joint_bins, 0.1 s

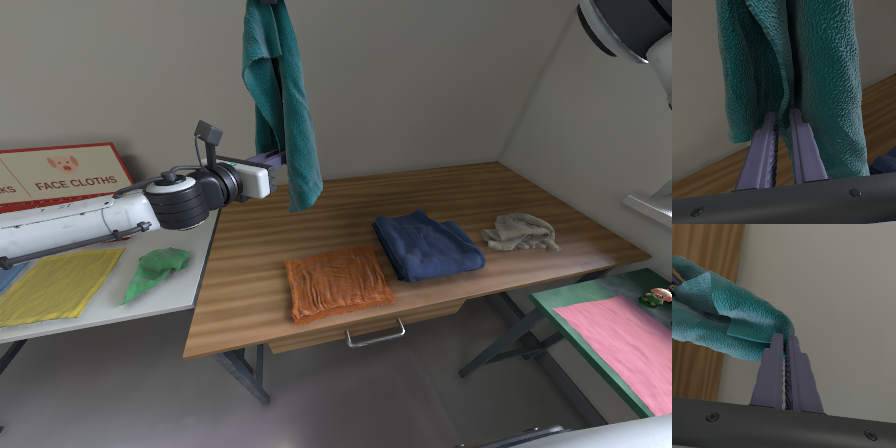R joints 126 7 -79 58 74 -82 -45, 647 -17 1407, 81 11 -58, 58 7 81, 4. L joints 90 37 -96 105 7 -36 87, 656 8 1138, 84 -52 -17, -53 -85 0, 14. Torso joints 392. Base. Head -12 42. Camera 152 -17 1367, 73 -15 -67, -21 -98 0

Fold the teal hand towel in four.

128 128 128 128 128 128 128 3 129 128 128 127 130 128 127 28 128 128 128 128 128 128
